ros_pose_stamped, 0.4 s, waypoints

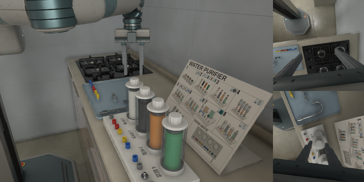R 530 -428 260, 0 0 -100, 90 -44 1, 49. L 381 414 452, 0 0 -100, 0 100 0, 128. Base. Camera 239 -1180 532, 34 85 -40, 93 -38 -1
right_pose: {position: {x: 0.5305, y: -0.4281, z: 0.2602}, orientation: {x: 0.849, y: 0.528, z: 0.001, w: 0.002}}
right_gripper: {position: 0.0492}
left_pose: {position: {x: 0.3810, y: 0.4140, z: 0.4521}, orientation: {x: 0.001, y: -1.000, z: 0.000, w: 0.001}}
left_gripper: {position: 0.1280}
base: {forward: 0.0000, left: 0.0000, turn_left: 0.000}

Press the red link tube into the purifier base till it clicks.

right_pose: {position: {x: 0.5003, y: -0.2917, z: 0.2362}, orientation: {x: 0.809, y: 0.587, z: 0.009, w: 0.017}}
right_gripper: {position: 0.0302}
left_pose: {position: {x: 0.3812, y: 0.4143, z: 0.4519}, orientation: {x: 0.001, y: -1.000, z: 0.000, w: 0.000}}
base: {forward: 0.0001, left: 0.0001, turn_left: 0.000}
